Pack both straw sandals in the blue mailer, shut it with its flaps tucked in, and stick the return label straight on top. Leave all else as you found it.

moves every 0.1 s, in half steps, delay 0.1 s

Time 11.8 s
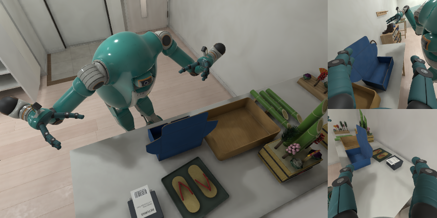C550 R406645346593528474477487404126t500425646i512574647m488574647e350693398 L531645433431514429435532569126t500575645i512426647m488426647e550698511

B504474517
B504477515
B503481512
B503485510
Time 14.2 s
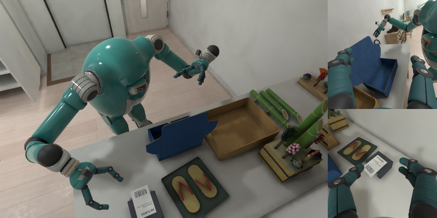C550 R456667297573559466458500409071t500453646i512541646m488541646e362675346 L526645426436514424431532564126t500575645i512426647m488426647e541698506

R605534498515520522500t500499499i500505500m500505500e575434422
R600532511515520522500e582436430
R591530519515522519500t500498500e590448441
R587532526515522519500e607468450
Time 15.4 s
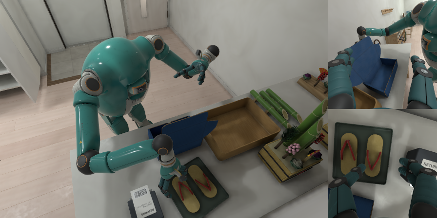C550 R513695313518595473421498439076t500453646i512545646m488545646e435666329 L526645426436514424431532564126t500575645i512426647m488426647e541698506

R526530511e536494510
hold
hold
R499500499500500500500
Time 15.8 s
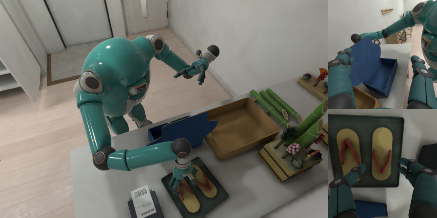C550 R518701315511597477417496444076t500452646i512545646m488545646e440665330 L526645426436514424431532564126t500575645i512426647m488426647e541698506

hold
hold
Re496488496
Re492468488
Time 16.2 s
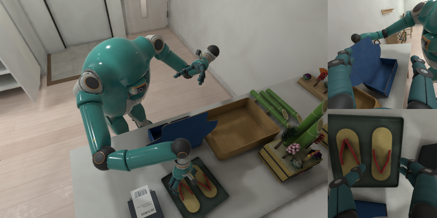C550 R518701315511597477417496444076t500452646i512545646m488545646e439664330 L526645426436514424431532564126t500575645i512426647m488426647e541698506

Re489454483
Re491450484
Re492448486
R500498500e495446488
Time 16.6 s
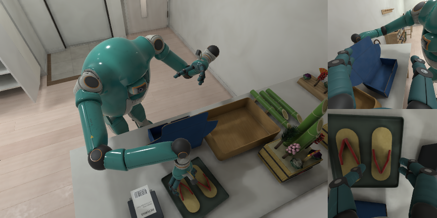C550 R518701315511596476417496444076t500452646i512545646m488545646e438654326 L526645426436514424431532564126t500575645i512426647m488426647e541698506

R497502500e498450491
Re497448494
Re500450497
Re501450499
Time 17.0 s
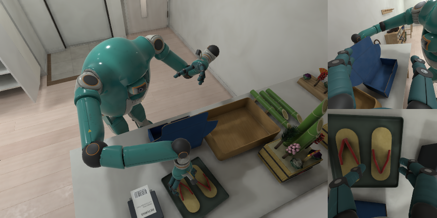C550 R518701315511596476417496444076t500453646i512545646m488545646e437643325 L526645426436514424431533564126t500575645i512426647m488426647e541698506

R499500499e503452500
Re504454502
hold
hold
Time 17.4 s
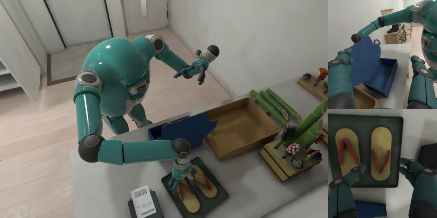C550 R518701315512596476417496444076t500452646i512545646m488545646e438634325 L526645426436514424431532564126t500575645i512426647m488426647e541698506

hold
R507522493500504500500
R516542485500510500500
R520552484500512500500
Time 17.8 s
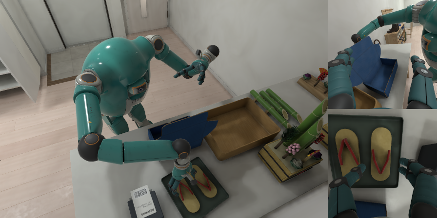C550 R519704314511597476416496446076t500452646i512545646m488545646e440637326 L526645426436514424431533564126t500575645i512426647m488426647e541698506

R519546485500510500500e529520511
R510536490500506500500
R504522496t500504500i500496500m500496500
R500518500t500512500i500488500m500488500
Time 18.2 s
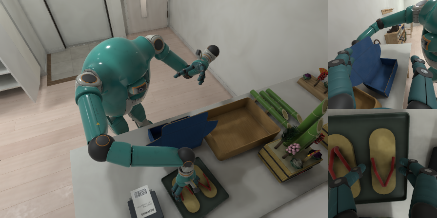C550 R522712312509597476413496451076t500453646i512545646m488545646e444640328 L526645426436514424431533564126t500575645i512426647m488426647e541698506

R500514500i500488500m500488500
R500508500t500511500i500489500m500498500
Rt500506499i500497500m500496500
Rt500516496i500489498m500487498
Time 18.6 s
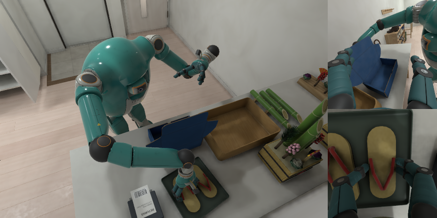C550 R523714312510597476413497451058t500462646i512537647m488538647e444641328 L526645426436514424431532564126t500575645i512426647m488426647e541698506

Rt500526493i500481496m500478496
Rt500526493i500480496
Rt500528492i500477495m500475495
R499498501
R500472500
R500440500500498500500i500479496
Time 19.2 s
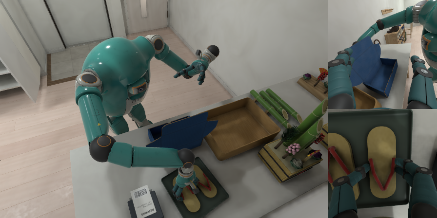C550 R522713312509597476413496451055t500463645i512534646m488537647e444640328 L526645426436514424431532564126t500575645i512426647m488426647e541698506

R506414503500492500500
R510406507500484500500
R515400510500476500500
R515398516501472501500
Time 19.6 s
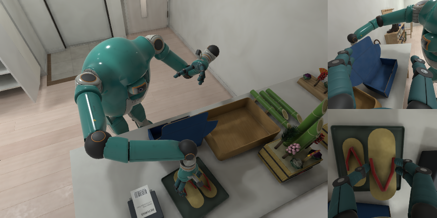C550 R524693313513596477419497442055t500463645i512534646m488537647e443631327 L526645426436514424431532564126t500575645i512426647m488426647e541698506

R515398522501472501500
R513398526500472500500
R513400532500472500500
R511400536500472500500
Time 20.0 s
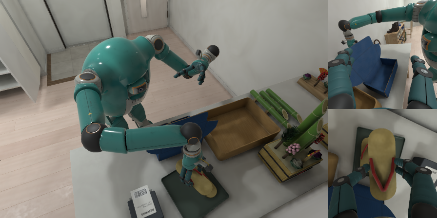C550 R527671319517597480433496426055t500463645i512534646m488537647e443622329 L526645426436514424431532564126t500575645i512426647m488426647e541698506

R511402541500472500500
R508406544500474500500
R507408551500472500500e512452519
R505410555500472500500
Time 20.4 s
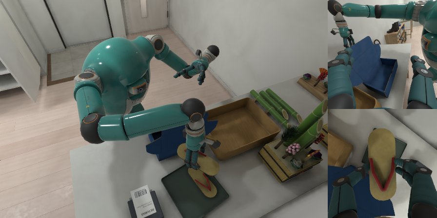C550 R529651329521596484450496414055t500463645i512534646m488537647e445613332 L526645426436514424431532564126t500575645i512426647m488426647e541698506

R503414562500470500500
R502420567501470501500
R499426572501470501500
R496432578500470500500
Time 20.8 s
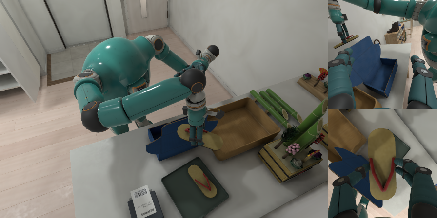C550 R529633343524597489470496405055t500463645i512534646m488537647e448605337 L526645426436514424431532564126t500575645i512426647m488426647e541698506

R491444585500468500500
R487456591500466500500
R482478598501464501500
R479500598501466501500
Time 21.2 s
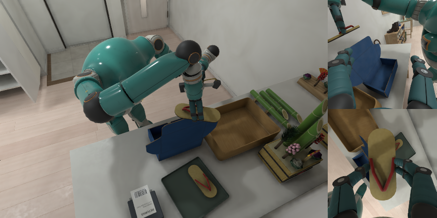C550 R526624363526596495495496400055t500463645i512534646m488537647e450600340 L526645426436514424431532564126t500575645i512426647m488426647e541698506

R475528591501468501500
R471552581501470501500
R471574565503474500500e494528481
R473586550503478500500e491532478
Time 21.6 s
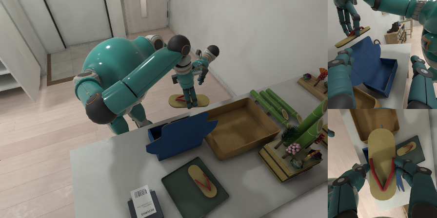C550 R521634381526596500517496402055t500463645i512534646m488537647e450604339 L526645426436514424431532564126t500575645i512426647m488426647e541698506

R473594539501482501500
R475598529501484501500
R477600522501486499500
R478602515501488499500
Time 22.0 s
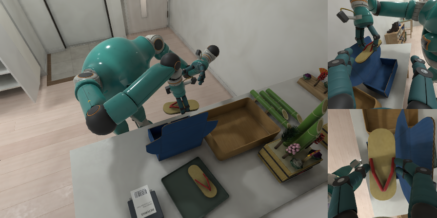C550 R516655388526596504529496404055t500463645i512534646m488537647e449613334 L526645426436514424431532564126t500575645i512426647m488426647e541698506

R478604509501490501500
R479602506501492501500e492550483
R480602502500492500500e487544482
R482596501500492500500
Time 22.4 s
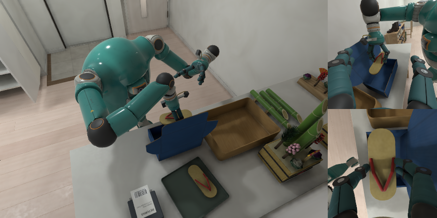C550 R512677389525597505535496406055t500463645i512534646m488537647e447624330 L526645426436514424431532564126t500575645i512426647m488426647e541698506

R489558500
R494522500
hold
hold
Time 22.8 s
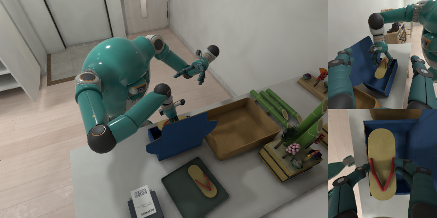C550 R510685389525597506537496407055t500463645i512534646m488537647e446628329 L526645426436514424431532564126t500575645i512426647m488426647e541698506

hold
R506524486
R512550472
R513562469
R512560472
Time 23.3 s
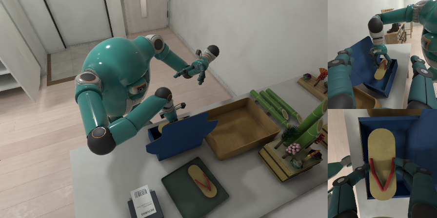C550 R512692385525597506537496407055t500463645i512534646m488537647e445633328 L526645426436514424431532564126t500575645i512426647m488426647e541698506

R509560478501500499500
R505560485
R503560492
R503556494t500521495i500485497m500481496
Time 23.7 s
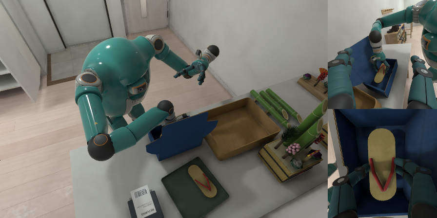C550 R514705380525597506537497407055t500463645i512534646m488537647e444641328 L526645426436514424431532564126t500575645i512426647m488426647e541698506

R502546496t500507499i500495499m500494499
R500532500t500499500i500501500m500501500
R499516501t500498500i500502500m500502500
Rt500497500i500503500m500503500
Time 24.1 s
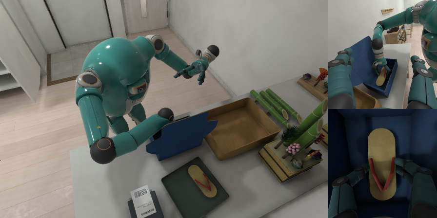C550 R514714380525597506537497407059t500461645i512535646m488538647e444646328 L526645426436514424431532564126t500575645i512426647m488426647e541698506

Rt500497500i500504500m500504500
Rt500495500i500507500m500505500
Rm500503500
hold
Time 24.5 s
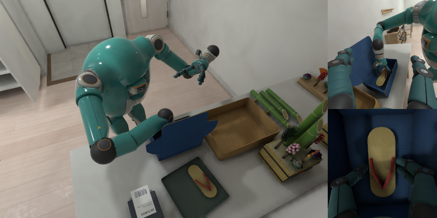C550 R514714380525597506537496407068t500457645i512541646m488543647e444646328 L526645426436514424431532564126t500575645i512426647m488426647e541698506

R500494500
R500462503e501470499
R500426506t500497500i500503500m500503500
R497408511
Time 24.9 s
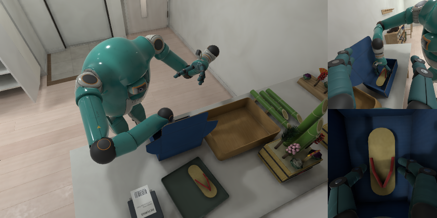C550 R514709380526596506537496407070t500455645i512543646m488543647e444640328 L526645426436514424431532564126t500575645i512426647m488426647e541698506

R494406517
R493404528500504500500
R494400535499508501500
R500396533499514501500
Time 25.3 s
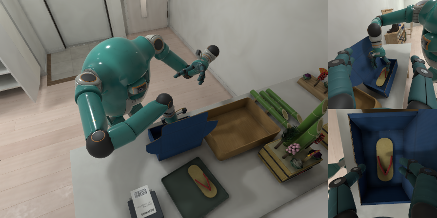C550 R512688385526596506535496406075t500453645i512545646m488546647e446629329 L526645426436514424431532564126t500575645i512426647m488426647e541698506

R508394523500520500500e520432522
R512392510500524500500
R514390503499526501500
R519390494499530501500
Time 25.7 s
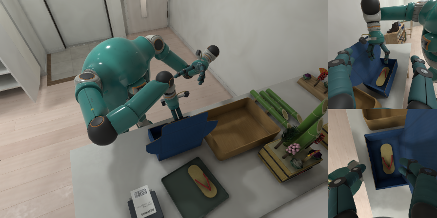C550 R514665389527596502521496402075t500453645i512545646m488546647e450615334 L526645426436514424431532564126t500575645i512426647m488426647e541698506

R522394482500532500500
R527402467500534500500
R529410452500536500500
R532426438500536500500e497462517
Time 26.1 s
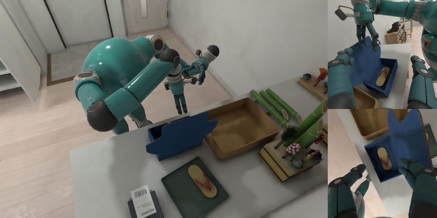C550 R518643384526597496497496400075t500453645i512545646m488546647e451605338 L526645426436514424431532564126t500575645i512426647m488426647e541698506

R534442425499538501500
R537464414497538500500
R538488408499538499500
R536512404499538499500
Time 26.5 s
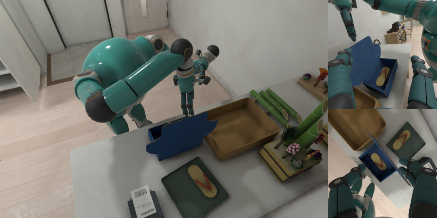C550 R525632368523597489469497405076t500453645i512545646m488546647e451602340 L526645426436514424431532564126t500575645i512426647m488426647e541698506

R535532402497536500500
R533550409497532500500
R530564418499530499500
R527576426499528499500
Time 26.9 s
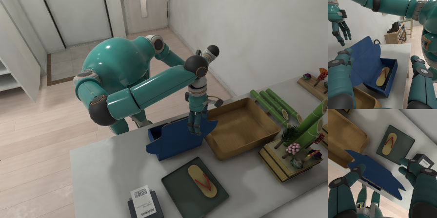C550 R532640347519597483446496416076t500453645i512545646m488546647e453607339 L526645426436514424431532564126t500575645i512426647m488426647e541698506

R525584436499528499500
R523594446499526499500
R520598454499522499500
R516602464499520499500
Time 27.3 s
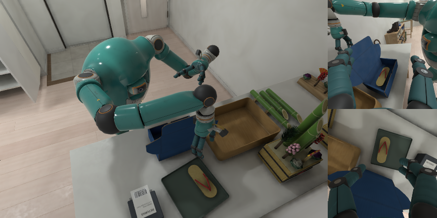C550 R538658334516597480430496429076t500453645i512545646m488546647e456617337 L526645426436514424431532564126t500575645i512426647m488426647e541698506

R514606474499520499500
R513608482500520500500e518544502
R512608486500518500500
R509610495500516500500
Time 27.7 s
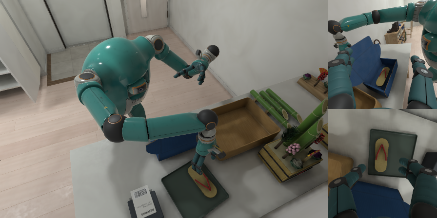C550 R541681328512597478420496440076t500453645i512545646m488546647e460627337 L526645426436514424431533564126t500575645i512426647m488426647e541698506

R507604499499514499500
R504564502499510499500
hold
hold
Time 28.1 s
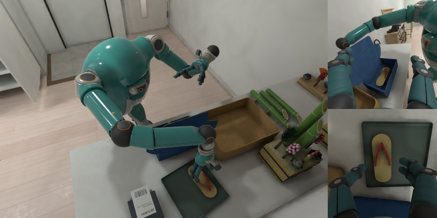C550 R542699328510597476415496447076t500453645i512545646m488546647e462634338 L526645426436514424431532564126t500575645i512426647m488426647e541698506

hold
hold
R501516499
R502534496500498500500
